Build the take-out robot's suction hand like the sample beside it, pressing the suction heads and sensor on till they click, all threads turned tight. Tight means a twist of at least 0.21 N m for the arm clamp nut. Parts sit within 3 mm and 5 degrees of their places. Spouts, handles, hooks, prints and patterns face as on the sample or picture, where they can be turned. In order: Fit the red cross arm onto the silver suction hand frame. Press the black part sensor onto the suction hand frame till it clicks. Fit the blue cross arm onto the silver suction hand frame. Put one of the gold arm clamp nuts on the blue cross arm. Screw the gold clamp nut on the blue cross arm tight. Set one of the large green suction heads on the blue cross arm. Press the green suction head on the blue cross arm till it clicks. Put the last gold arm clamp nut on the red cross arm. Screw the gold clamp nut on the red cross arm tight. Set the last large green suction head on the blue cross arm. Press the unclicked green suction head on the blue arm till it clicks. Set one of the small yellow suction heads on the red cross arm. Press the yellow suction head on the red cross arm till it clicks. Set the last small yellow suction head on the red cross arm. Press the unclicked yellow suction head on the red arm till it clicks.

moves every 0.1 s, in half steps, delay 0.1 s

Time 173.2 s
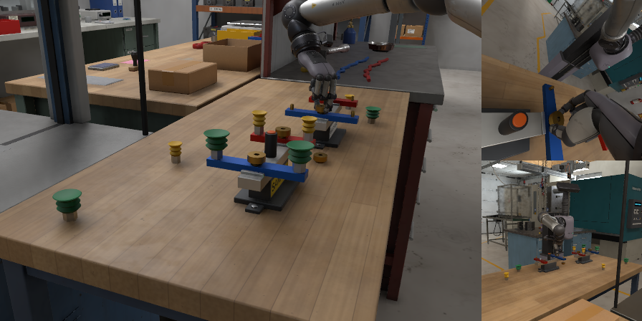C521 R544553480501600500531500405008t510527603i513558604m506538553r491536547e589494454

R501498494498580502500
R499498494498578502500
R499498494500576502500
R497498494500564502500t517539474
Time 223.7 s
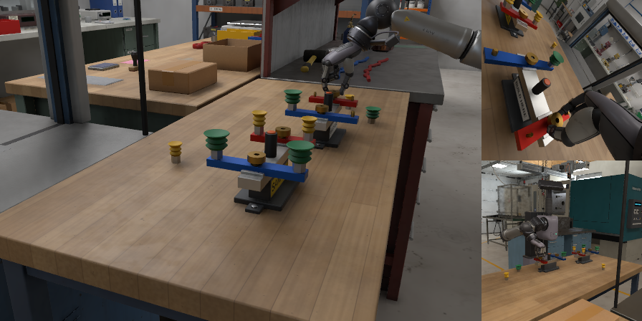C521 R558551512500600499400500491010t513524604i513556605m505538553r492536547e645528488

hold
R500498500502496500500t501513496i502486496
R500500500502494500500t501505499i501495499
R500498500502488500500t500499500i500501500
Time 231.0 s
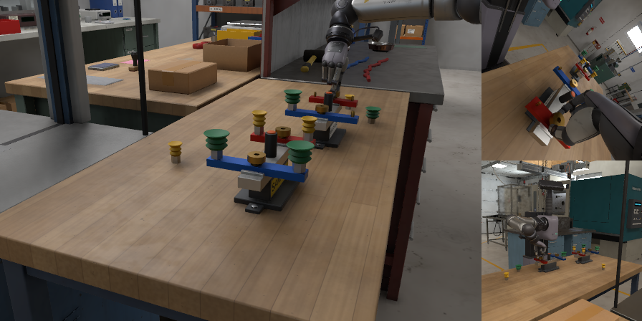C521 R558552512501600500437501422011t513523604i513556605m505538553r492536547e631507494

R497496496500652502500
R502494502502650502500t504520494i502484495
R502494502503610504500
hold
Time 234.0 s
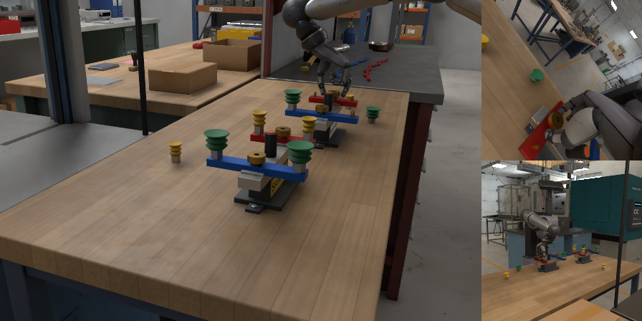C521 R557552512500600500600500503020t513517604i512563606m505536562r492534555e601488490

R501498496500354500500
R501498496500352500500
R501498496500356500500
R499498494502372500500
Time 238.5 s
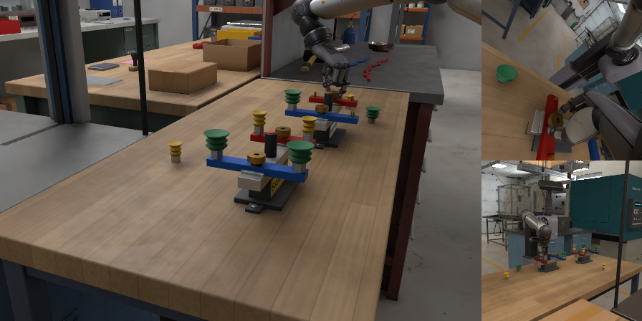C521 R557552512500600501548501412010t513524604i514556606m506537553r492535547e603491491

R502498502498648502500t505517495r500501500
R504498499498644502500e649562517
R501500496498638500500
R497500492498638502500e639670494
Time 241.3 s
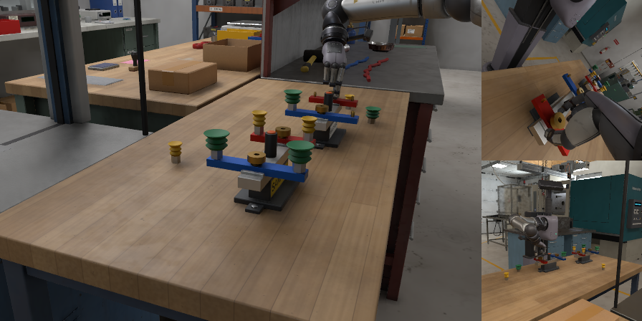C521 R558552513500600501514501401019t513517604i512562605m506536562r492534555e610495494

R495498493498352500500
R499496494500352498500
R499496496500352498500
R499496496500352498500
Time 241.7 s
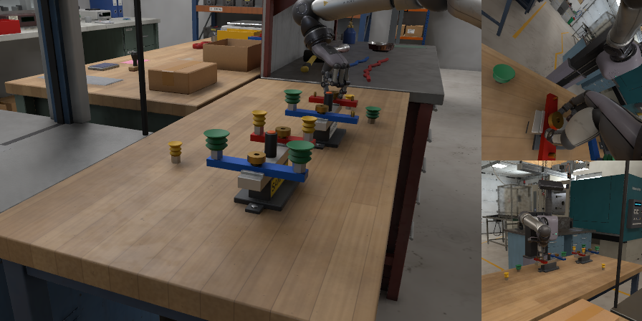C521 R557552512500600501575501434019t513517604i512562605m506536562r492534555e600492490

R499498496500352500500
R499498496500352500500
R501498496500352500500
R501496496500352498500
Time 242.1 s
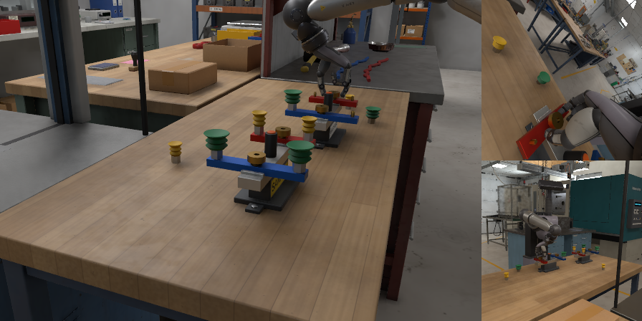C521 R557552512499600500598501519019t513517604i512562605m506536562r492534555e604488490

R501496496500354498500
R501498496500354498500
R501498496500354500500e623576521
R497500492500352500500
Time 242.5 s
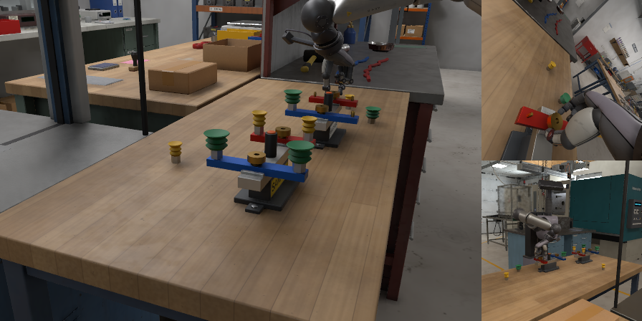C521 R558552512500600499562500578019t513517604i512562605m506536562r492534555e619492493

R495500493500350502500e630686502
R497498492502352502500e618698478
R504496501504354501500
R509494507506356501500i501499500
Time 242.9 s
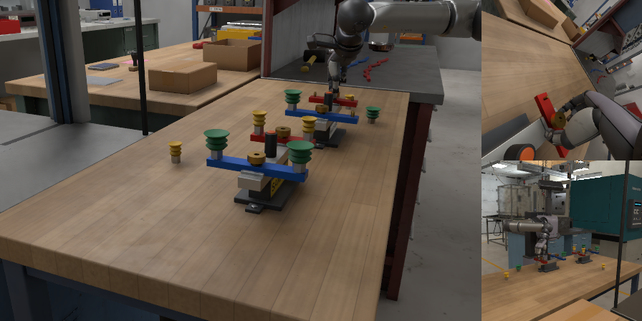C521 R556552511500600497475503597019t513517604i512563606m506536562r492534555e638520492

R509496505506356501500
R507498505505358503500
R505498503505390503500
R501496504505432503500
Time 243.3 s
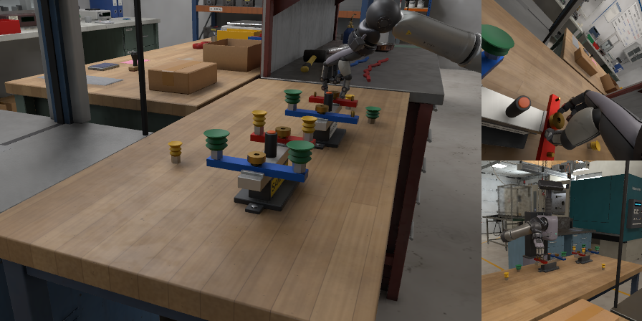C521 R558552511501600498420502560019t513517604i513562606m506536562r492534555e647532486

hold
hold
hold
R500500498
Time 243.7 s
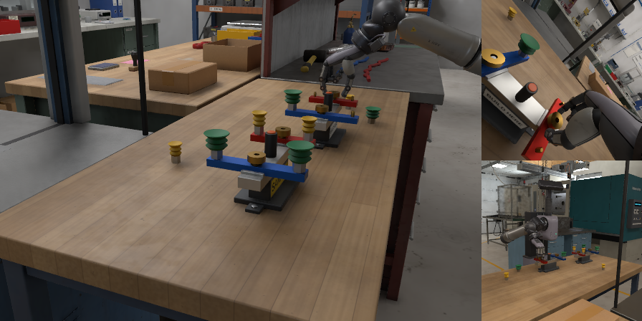C521 R558552512500600500409500542019t513517604i513562606m506536562r492534555e647533485

Rt499501501i500497500
R500500498500502500500t499504501i500494500
R500500498500504500500
R500500498500510500500t500505500i500499500
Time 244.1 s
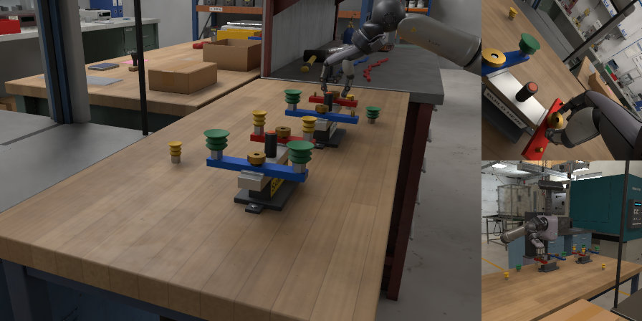C521 R558552512500600500409500542015t513520605i513559606m506536562r492534555e648533485

R499500496500518500500t500502499i500497499
R499500496500552498500t501507498i501491498m500501499r500500499e493496505
R499500496500590498500t501509498i501488498m500500497r500500497
R497498496500622500500i501488497
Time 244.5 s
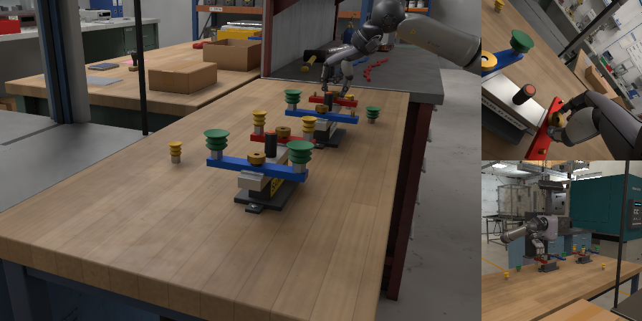C521 R558552512501600499422501562011t513523604i513558605m506537561r492534554e646532486

R499498496500638500500t501510498i501487497m500500497
R499498496502646502500t502511497i502485496m500500497r500500498
R500498498502648500500t502513496i502483495r500500498
R500498500504650499500t503515495i503481494m500500497r500500498
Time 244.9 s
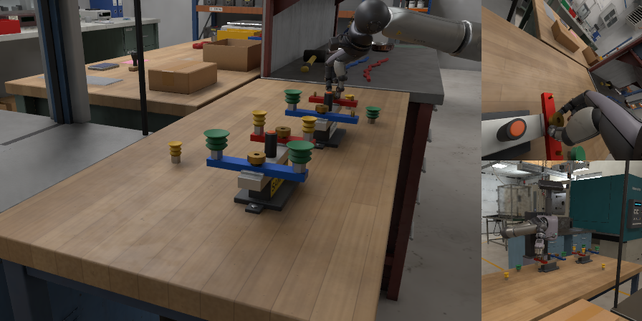C521 R557553512500600498496502600010t512524604i512558605m506536557r492534551e636516493

R500498500504650497500t503516495i503479493r500500498
R500496500504650497500m500500497r500500498
R500498498504650497500t502517494r500500498e373394479
R499498496504648497500i503481494m500501498r500501498e377412468
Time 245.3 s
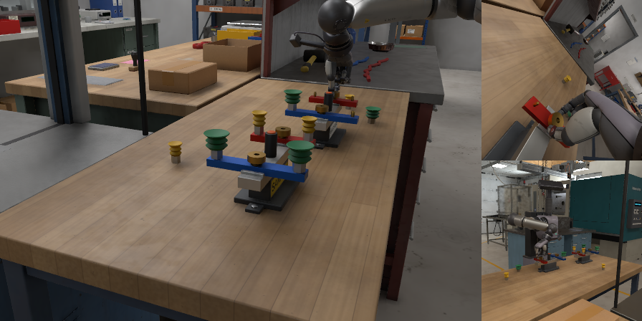C521 R557553512500600499570501571010t513523604i512556605m506536554r492534549e617493494

R499498496504648499500e386426461
R500496498502648500500e400450462
R498496498502648502500
R498496498502648502500t502519494i503483494r500501499
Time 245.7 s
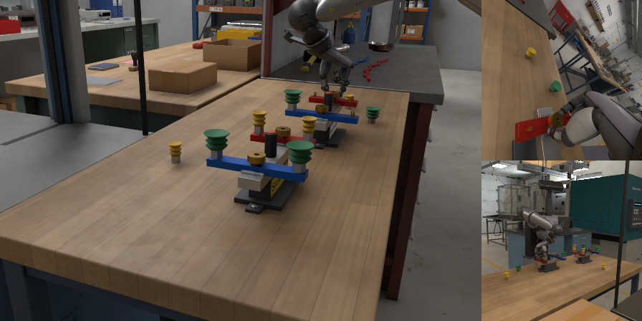C521 R557553512500600500600500498011t512523604i512556605m506537553r492535548e600484488

R498498498500648502500
R498498498500648500500
R500498498500648500500
R500498498500646500500
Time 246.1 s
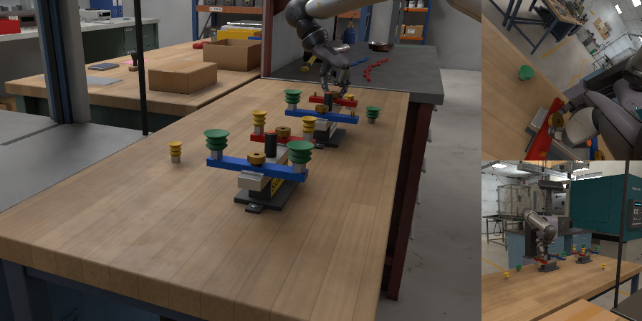C521 R557553512500600500574500433010t512524604i513557605m506537553r492536547e598489489

R500496500500646500500
R502496500498648500500
R502498500498648500500
R504498497498644500500t504516495i503480494e645556520
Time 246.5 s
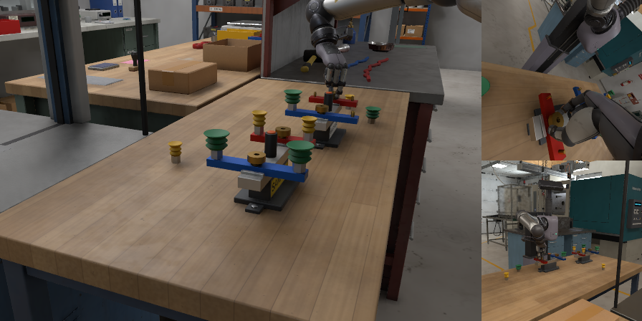C521 R558553513500600501503501400010t512525604i513558605m506537553r492536547e611492493

R501500496498640500500e653616516
R497500492498638500500e642670500
R497500494498640502500i503478492e622684479
R497498496501646504500
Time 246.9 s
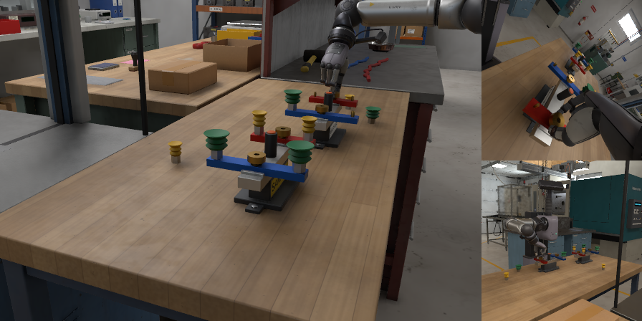C521 R558553512502600499433501425011t511523604i514556605m506537553r492536547e633512494

R502496500502650502500t505518494i502482493
R502496500503624504500
R502496502503580504500
hold
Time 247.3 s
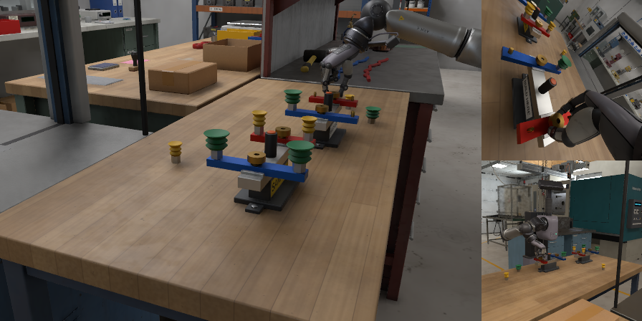C521 R558553512500600499401500485010t511524604i513556605m506537553r492536547e644528488

R502496500
hold
hold
Rt504517495i502482495
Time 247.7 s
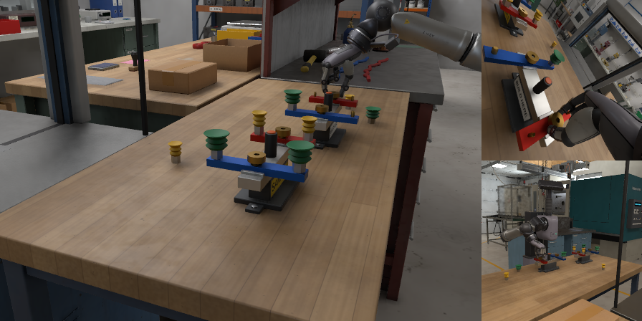C521 R558553512500600499400500491010t513524604i513557605m506537553r492536547e645529487

R502496498502498500500t502508498i501491498
R502496498502494500500t500499500i501500500
R500498498502488500500t499498500i500501500
R500498498502476500500t499497500i500502500
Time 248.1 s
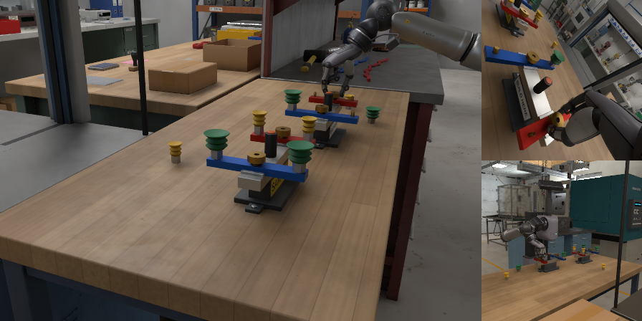C521 R558553512500600499401500489013t513523604i513559606m506537553r492536547e645529487

R500498498502440500500t500496500i500502500
R500498498500402500500
R500498500500374500500i500501499
R498498502500360500500t500499500
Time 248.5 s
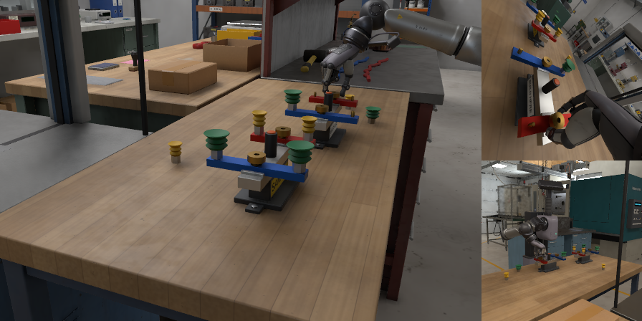C521 R558553512501600500415501448017t513519604i513561605m506537553r492536547e639521491

R498494502500356502500t500498500m500499504r500499504e385344528
R496492503501354504500m500500505r500498505
R494492499499354504500i500500501m500500505r500498505
R491496495496352503500m500500504r500499504
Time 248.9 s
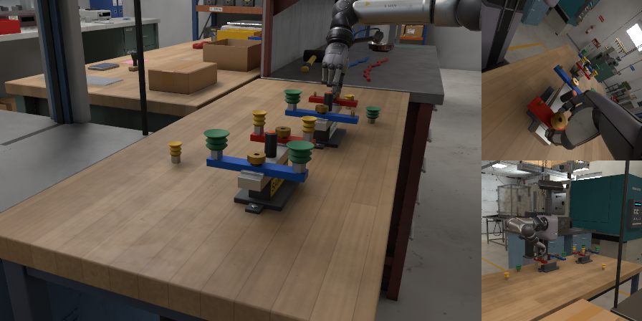C521 R559553513501600501477502403019t513518604i513562605m506537558r492534551e620499495

R491498493496352503500
R493498493496352501500
R495498495498352500500m500500501
R497498494500352498500t500499501m500500502r500500501
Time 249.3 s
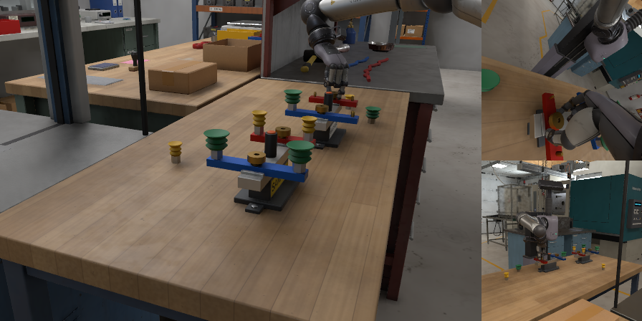C521 R557553513500600500555501416019t513517604i513562606m506537560r492534554e602493492

R499498496500352498500
R499496496500352498500r500500501
R499496496500352500500r500500501
R499496496500352500500
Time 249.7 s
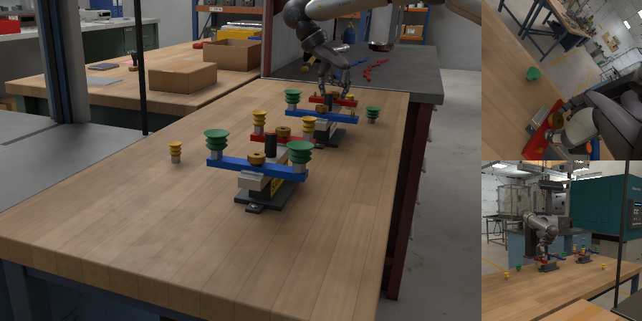C521 R557553512500600500600500493020t513516605i513562606m506537562r492534555e600489490

R501498496500352500500e559490510
R501496496500352500500
R501498496500354500500m499500501
R499498496500354500500
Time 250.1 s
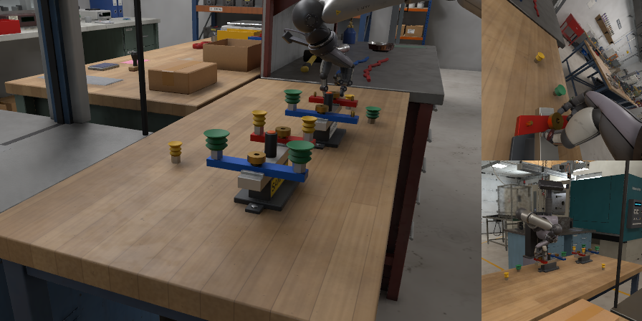C521 R557553512499600500580501559020t513516605i513562606m506537562r492534555e611488492

R499498494500352500500e621584520
R497500492502352500500
R496500490502352500500e625692497
R497498492502352502500e613696472
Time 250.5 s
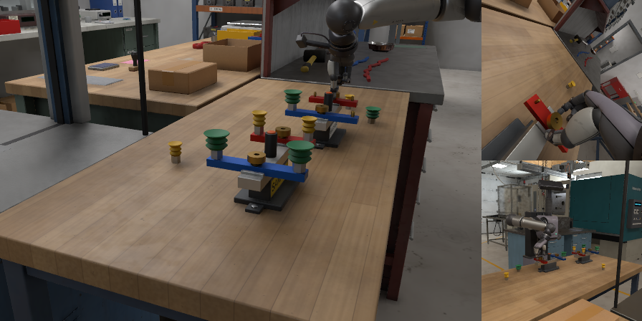C521 R557553511500600497501503600020t513516605i513562606m505537563r492534555e630506494

R504496499504354501500e601670452
R509496507506356501500
R511496506506356501500
R507498505506362501500
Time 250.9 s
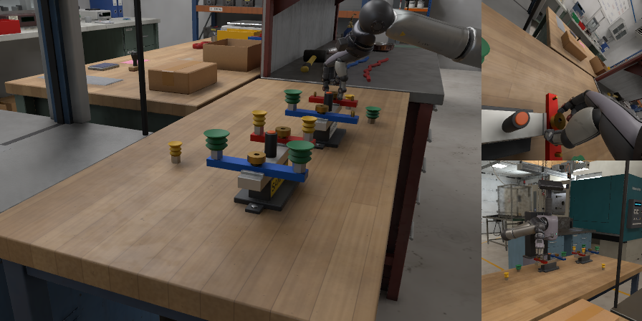C521 R558553511501600498430502571020t513516605i513562606m505537563r492534555e644529488

R503498504505398503500
hold
R500496500502474502500
hold
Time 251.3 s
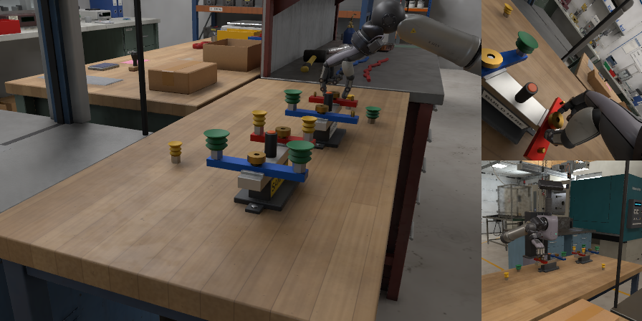C521 R558553512500600500410500543020t513516605i513562606m505537563r492534555e648533485

R500498498
hold
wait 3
R498500498500502500500t500510500i500490500
R498500500500504500500t500506499i500493499
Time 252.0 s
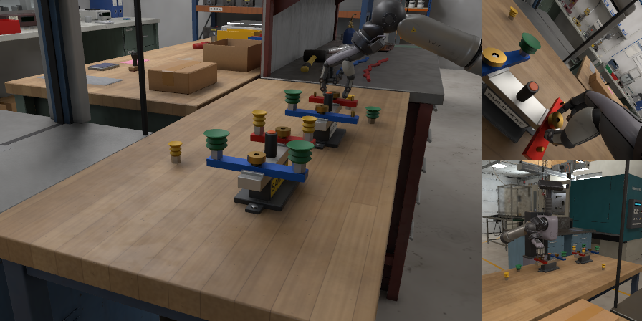C521 R558552512500600500409500542018t513518605i513561606m505537563r492534555e648533485

R498500498500508500500t502522494i503479494m500500498r500500499
R500500498500512500500t504534483i506465482m500500497r500500497
R500498498500520500500t506544472i508457471
R500498498500532500500t505541476i507460474m500500497e494502503
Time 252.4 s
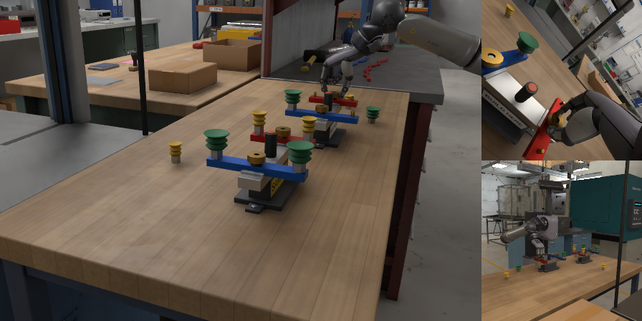C521 R558553512500600500412500548010t513524604i514557605m505537560r492534553e648532485

R497498496500564500500t504536482i506464480r500500498
R497498496500598498500t505532484i506465482m501500497r500500498
R498498498500622500500t507533483r500500498
R498498498502634500500t509535482i506464481m500500497r500500498
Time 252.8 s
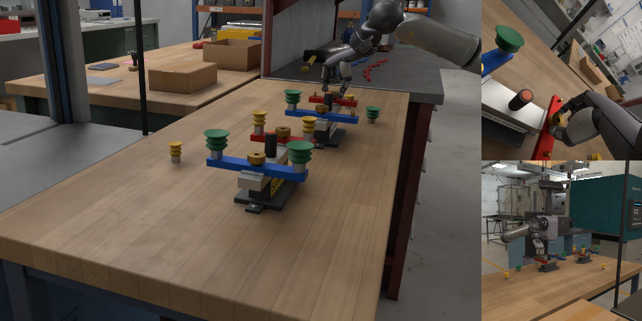C521 R557553512501600499434501575009t509525604i514557605m505537557r492534551e644528488

R498498498502640502500t510539478i507461477r500500498
R500498500502642502500t511542474i509458473m500500498r500501498
R500496500504644499500t511543472i509457471m500500498r500501498
R500496500504644499500
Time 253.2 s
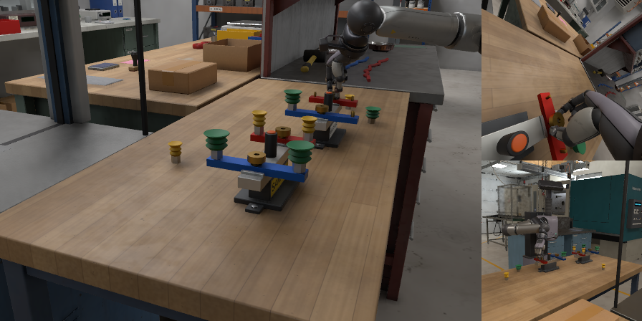C521 R557553512500600498503502600009t510525604i513557605m505537555r492534549e630507495

R500496500504644499500t511542472m500501498r500501499
R498498500502640500500e381404478
R498498498502622500500e396418471
R500496500502604500500e414436470
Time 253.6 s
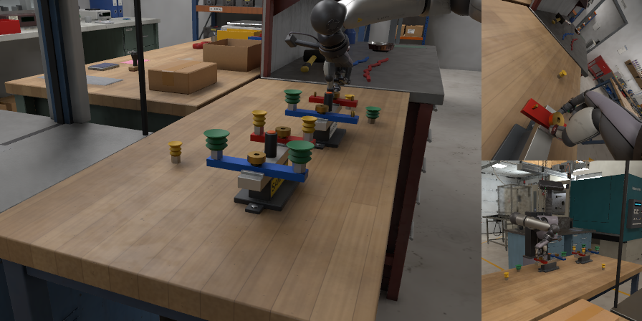C521 R557553512501600499577500564009t511526603i513557605m505538553r492536547e611490492

R500496500502590502500e434454473
R500496500500584502500
R500496500500580502500
R502496500500580502500
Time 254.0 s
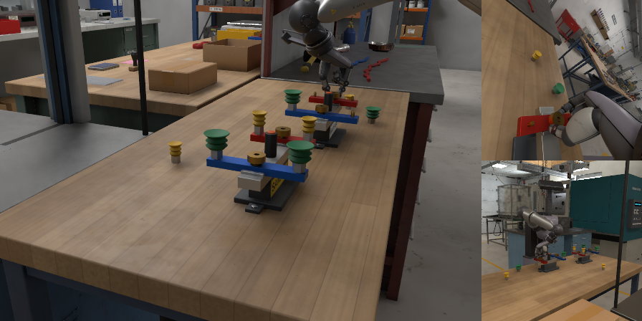C521 R557553512501600500598499521009t512526603i513558605m505538553r492536547e601485489

R502496500500578502500e466498490
R502496500500578502500
R502496500500578500500
R502496498500578502500
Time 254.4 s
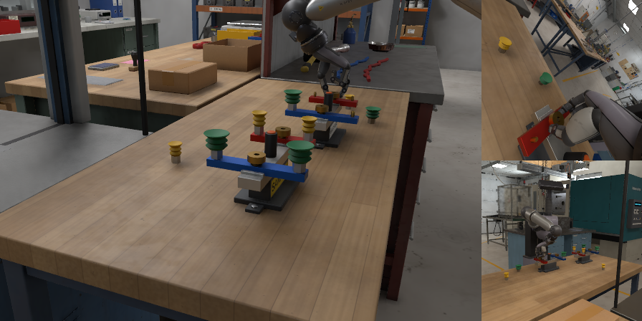C521 R557553512500600500599500483009t512526603i513558605m505538553r492536547e597485487

R502496498500578502500
R502496498500578502500
R502496498500578500500
R502496498500578500500
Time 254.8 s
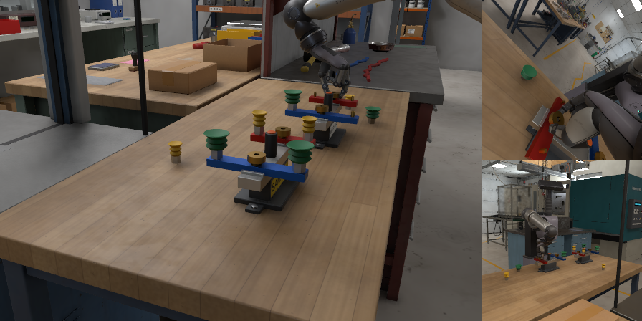C521 R557553513500600500582500443009t512527603i513558605m505538553r492536547e596488488

R502496498500578500500
R502498498500578500500
R502496498500578500500
R502496498500578500500
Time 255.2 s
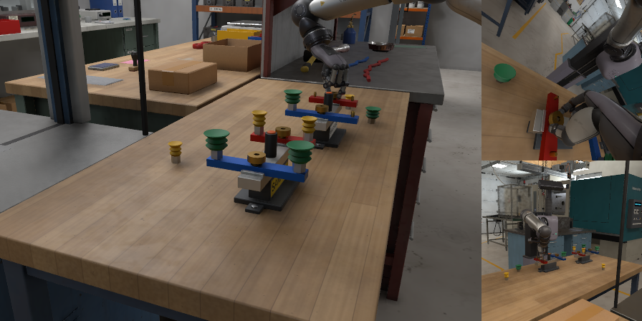C521 R557553513500600500551500414008t512527603i513558605m505538553r492536547e600490490

R501496496500578502500
R501496496500578502500
R501496496500580502500t513540473r500501499
R499496496500576500500
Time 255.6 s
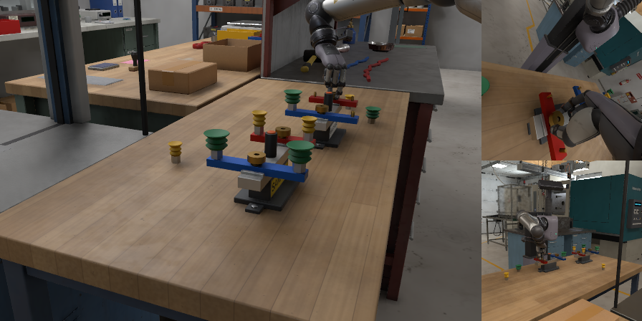C521 R557553513500600500511500401008t508527603i514558605m505538553r492536547e609491492

R499496496500564500500
R497496496500548500500
R499496496500536500500
R497496496500530500500t517540472i508456471e535520504
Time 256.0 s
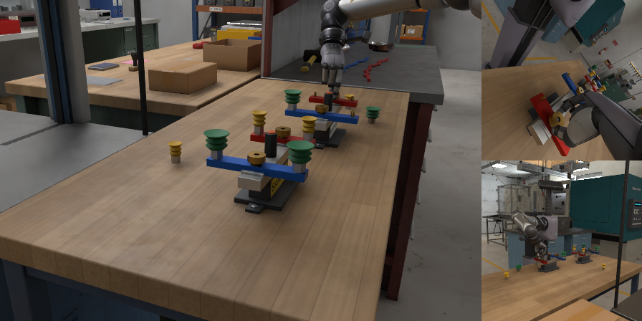C521 R558553513500600500478500402007t506527602i515557604m505538553r492537546e618493494

R497496496500528500500
R498496498500528502500t519540472e536532506
R498496498500528502500
R498496498502528500500e535540504
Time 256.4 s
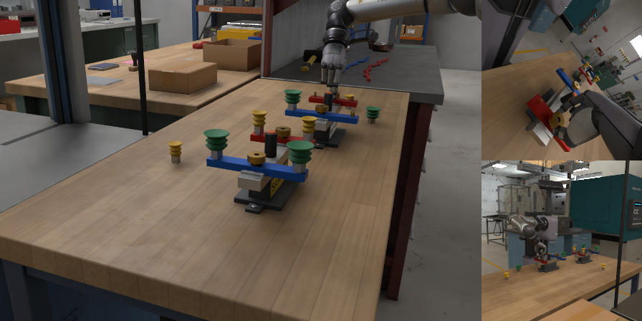C521 R558553513500600499462499408007t505528602i515557604m505538553r492537546e623497494

R498496498502528500500t521541471i509457471
R500498498500494500500e492492499
hold
hold
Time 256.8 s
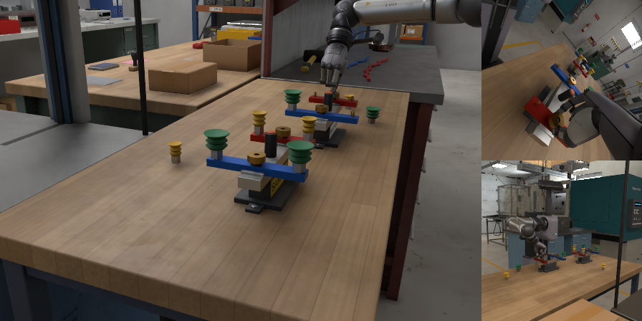C521 R558553512500600499459499409007t506527603i515557604m505538553r492537546e624498494

Ri510457473
hold
Rt514528487i504470487
Rt503505499i501494499
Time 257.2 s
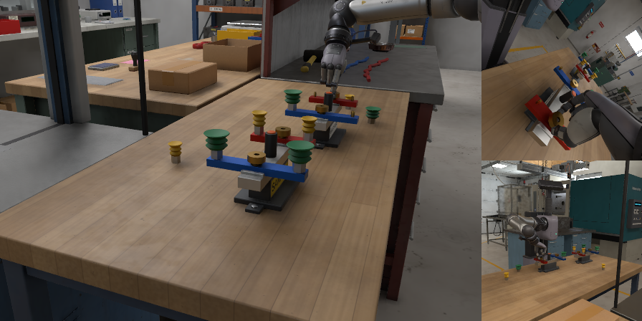C521 R558553512500600499462499407008t506527603i514557604m505538553r492537546e623497494

Rt500499500i500501500
Rt501498500i501503500
Rt502497500i500504500
Rt503492500i500506500m500500501r500499501
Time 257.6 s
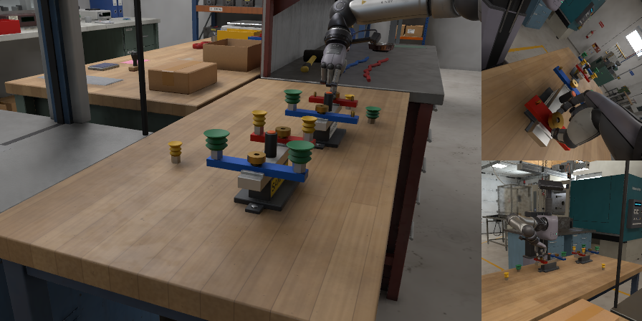C521 R558553513500600499461499408012t506524603i515560605m505538553r492537546e623497494

Rt504488501i498510501m500499505r500499504
Rt504491501i498507500m500498506r500499505
Rt504496501i498502500m500499506r500500505
Ri499497500m500500505r500499504
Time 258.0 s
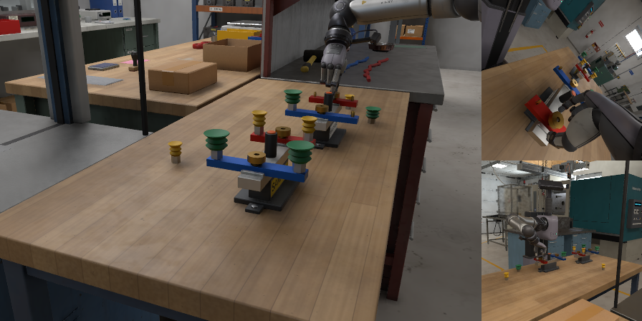C521 R558553513500600499461499408026t510514604i513568605m505536558r492535551e623498494

Rt502500500i500496500r500499504
Rm500500503
Rt501500500i500499500r500499502
Rm500500501
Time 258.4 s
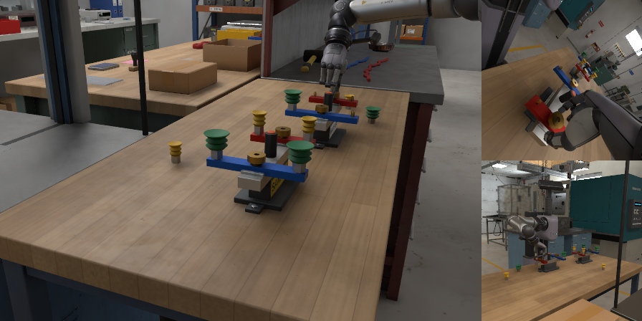C521 R558553513500600499461499408024t512514604i513565605m505536562r492534555e623498494

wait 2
R500486498500494500500t500493500i500507500
R500472498500488500500t500484500i500516500
R500458498500474500500t500477499i500523499
R500454498500458500500
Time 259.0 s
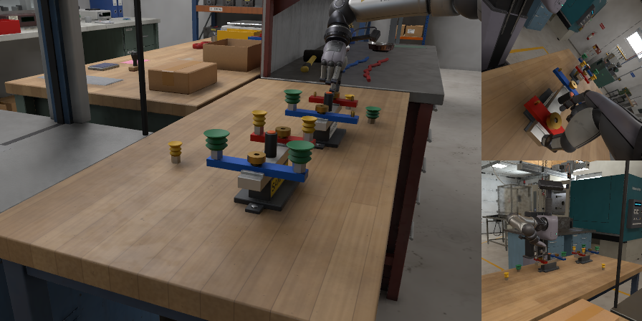C521 R558550513500600499467499406044t512501605i512579606m505536562r492534555e622496494

R500462498502430500500
R499476496500400500500
R497486496500380500500
R497492494498370500500
